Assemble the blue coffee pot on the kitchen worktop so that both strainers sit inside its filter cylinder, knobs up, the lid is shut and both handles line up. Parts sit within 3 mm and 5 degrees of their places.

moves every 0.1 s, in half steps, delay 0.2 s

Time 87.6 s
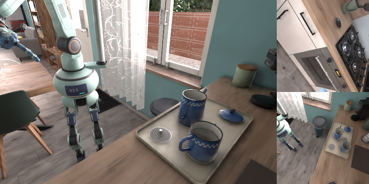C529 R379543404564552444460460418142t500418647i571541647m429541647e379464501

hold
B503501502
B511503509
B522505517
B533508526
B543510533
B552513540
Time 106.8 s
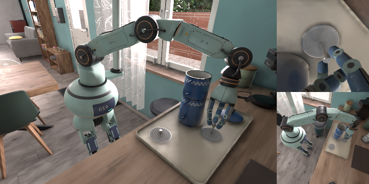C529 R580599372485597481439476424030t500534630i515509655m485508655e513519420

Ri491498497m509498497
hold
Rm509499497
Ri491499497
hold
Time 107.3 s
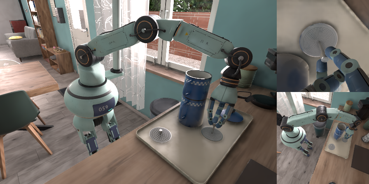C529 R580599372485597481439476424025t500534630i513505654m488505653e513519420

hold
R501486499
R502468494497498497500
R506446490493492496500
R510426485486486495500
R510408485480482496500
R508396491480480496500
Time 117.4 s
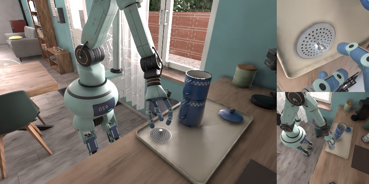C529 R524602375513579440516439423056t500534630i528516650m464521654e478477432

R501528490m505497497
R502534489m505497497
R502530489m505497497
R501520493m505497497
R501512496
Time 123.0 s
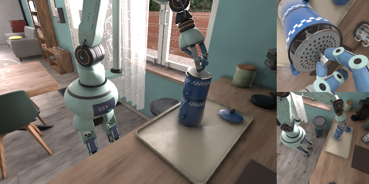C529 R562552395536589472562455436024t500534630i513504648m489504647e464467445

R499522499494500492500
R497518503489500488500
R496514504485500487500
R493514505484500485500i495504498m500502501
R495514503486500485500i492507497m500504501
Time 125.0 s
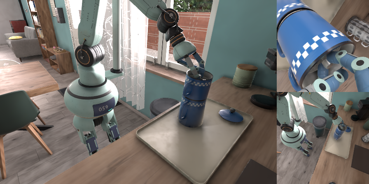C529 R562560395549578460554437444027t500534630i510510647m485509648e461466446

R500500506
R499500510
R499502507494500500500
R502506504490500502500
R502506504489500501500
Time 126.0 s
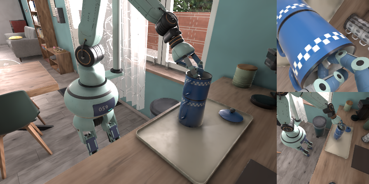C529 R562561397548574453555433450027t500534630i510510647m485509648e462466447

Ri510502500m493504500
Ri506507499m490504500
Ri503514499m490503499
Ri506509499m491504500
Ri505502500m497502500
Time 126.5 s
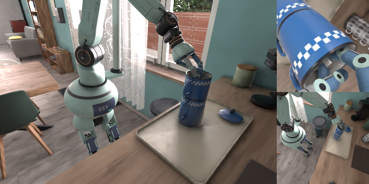C529 R562561397548574453555433450033t500534630i517509647m483511648e462466447

Ri504498500m499501500
Ri502497500
Ri501498500
hold
hold
R497480503
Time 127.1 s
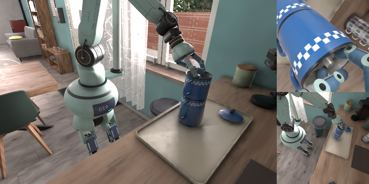C529 R562561397548574453555433450043t500534630i523514646m477513647e462466447

R498458509
R513444519
R537448527500502500500
R567472533
R585504530500504500500
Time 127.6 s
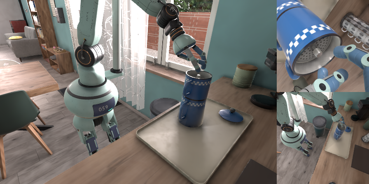C529 R563552400548574453554433449042t500534630i523514646m477513647e459465449

R589534523500506500500
R582552516501506499500
R573566511500506497500
R567574506500504497500
R562582502500504497500
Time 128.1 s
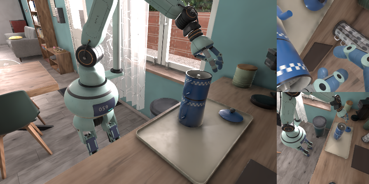C529 R584558406545575451552434446042t500534630i523514646m477513647e476471448

R558584498500506497500
R554586497
R551586494500504497500
R546584493500504497500
R542580492501504499500
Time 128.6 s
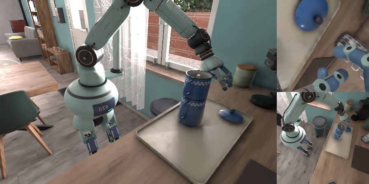C529 R600580407543574449549433444042t500534630i523514646m477513647e498486447

R534566492
R524548494500502497500
R511526496
R504512498
hold
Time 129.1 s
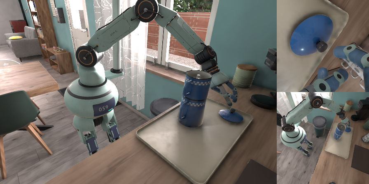C529 R610598405542574448546433442042t500534630i523514646m477513647e511501445

R501502499
hold
R500500500
R500502500
R503514497
R507526493
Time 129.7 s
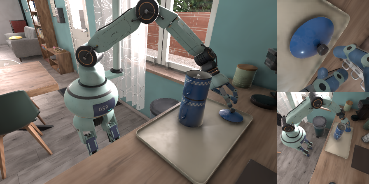C529 R610598405543574448546433442042t500534630i523514646m477513647e512502445

R506532490
R506530490
R505522494
R503512497
R501504499
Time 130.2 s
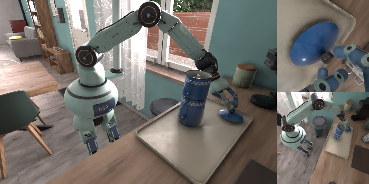C529 R611605403543574448546433442042t500534630i523514646m477513647e515507444

hold
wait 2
Ri491494500m510494500
hold
Ri492495500
Ri494497500m505497499
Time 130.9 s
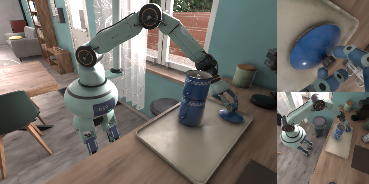C529 R612606403543574448546433442040t500534630i522513647m478513647e515508443

R500502500i491496498m508497497
Ri487494497m511496495
Ri485494495m513495493
Ri483493492m516494492
Rm518494491
Ri485495492m519495491
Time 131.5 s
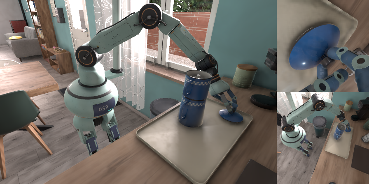C529 R612606403543574448546433442031t500534630i516508649m483508648e515508443

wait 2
R499488501
R497470500499500501500
R493446499
R487430499499500501500
R482414500499500504500
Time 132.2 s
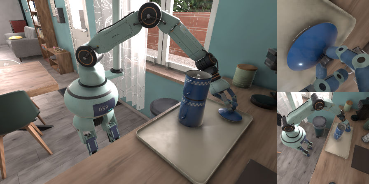C529 R612603403543574448546433442029t500534630i517505648m485506647e514506444

R479404500498500506500
R477402499498500506500
R476400497498500506500
R473400497498500506500
R467402498498500506500
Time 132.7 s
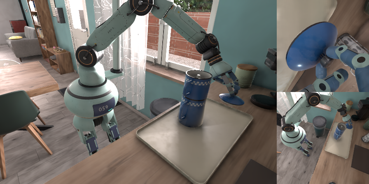C529 R607580402541574447549433444029t500534630i517505648m485506647e504493445

R460404497
R450410496499500504500
R436422494499500504500
R423434493
R412452491500502500500
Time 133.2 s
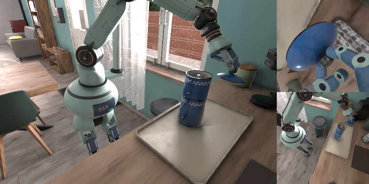C529 R597554401538575446552434445029t500534630i517505648m485506647e490480447

R404468490501502499500
R404484490504502496500
R409496489504504493500
R430506492504504493500
R453512493505504494500
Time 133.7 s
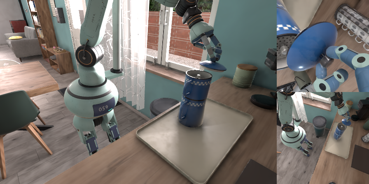C529 R573542399539574446550433445029t500534630i517505648m485506647e467468449

R476512494
R490506496
hold
hold
R501506499499500492500
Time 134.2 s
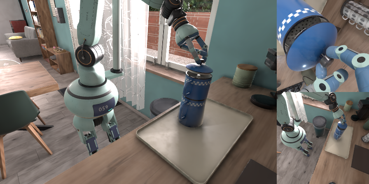C529 R561544397541574447546433442029t500534630i517505648m485506647e457464450

R500514497500500484500
R499514499
R500512500501500496500
R500512500
R500510500
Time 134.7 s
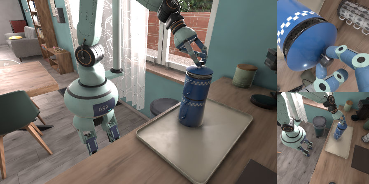C529 R562546397546571447541430441029t500534630i517505648m485506647e456464450

R500512500
R500514500
R500510500
hold
hold
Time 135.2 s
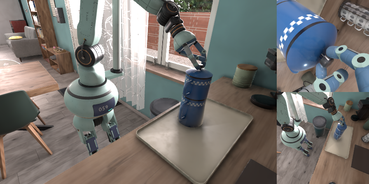C529 R562550397547571447541430441029t500534630i517505648m485506647e458465449

Ri508504500m491505500
Ri508505499m492504499
Rm492504499
Ri507505500m492505500
Ri502503500m497504501
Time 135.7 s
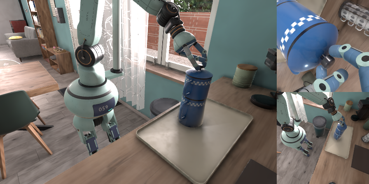C529 R562550397547571447540430441037t500534630i522508647m480509646e458465449

Ri499503500m500503501
hold
Ri498501500
hold
Ri499500500
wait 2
R495478506
R488456513
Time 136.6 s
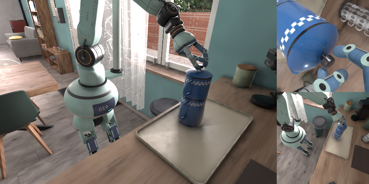C529 R562550397547571447541430441042t500534630i523513647m477513646e458465449

R481434521
R479424524
R481434521
R488454513
R496474507
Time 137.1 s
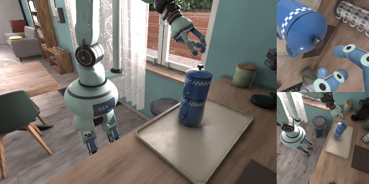C529 R558535401547571447540430441042t500534630i523513647m477513646e449463452

R499486504
hold
hold
hold
Rt500495504i502502501m498501501
Rt500475517i514508504m489507503
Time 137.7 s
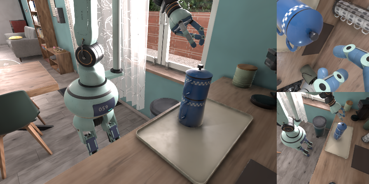C529 R556530403547571448541430441042t500534630i523513647m477513646e445462453

Rt500444526i522513505m475515506
Rt500417520i535520502m465520503
Rt500408501i535520497m470517499
Rt500437492
Rt500468490i514508495m485509495
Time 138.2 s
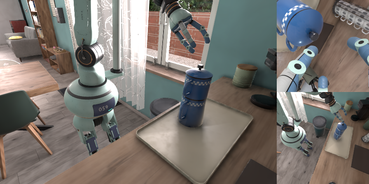C529 R556531403547571448541430441085t500466657i550529652m449530652e445462453

Ri506504497
Rt500497498
Rm497502499
hold
Ri501500500
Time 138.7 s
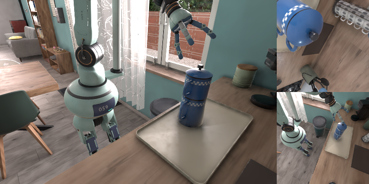C529 R556531403547571448541430441142t500419647i570541647m430540647e445462453

hold
hold
hold
hold
hold
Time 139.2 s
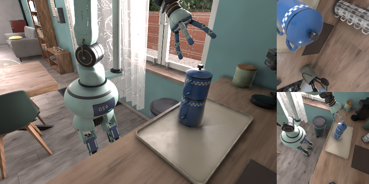C529 R556531403547571448541430441142t500418647i571541646m429541647e445462453

hold
hold
hold
hold
hold
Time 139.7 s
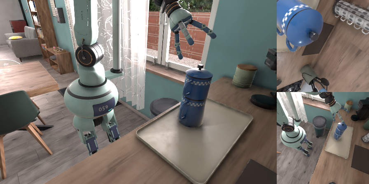C529 R556531403547571448541430441142t500418647i571541646m429541647e445462453

done
